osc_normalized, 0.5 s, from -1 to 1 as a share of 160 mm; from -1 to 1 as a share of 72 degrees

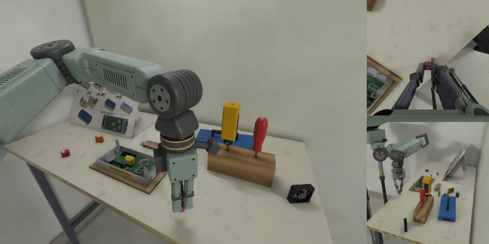R 500 -202 865, 0 0 -100, -75 -67 0, 15. Base. Camera 274 -333 1182, 80 42 -43, 46 -89 -3

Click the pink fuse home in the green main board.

[0.037, 0.649, 0.161, 0.002, 0.000, 0.246, 1.00, 0.000, 0.000, 0.000]
